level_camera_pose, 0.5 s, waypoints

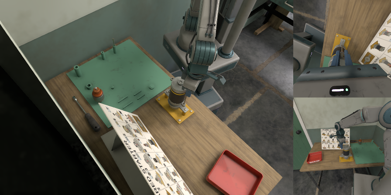R 181 726 467, 0 100 0, -49 0 -87, 14. Camera 910, 1 86 52, 100 -1 0
R545682367500600500451500413014

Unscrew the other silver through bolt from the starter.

R544682366500600500401500485000
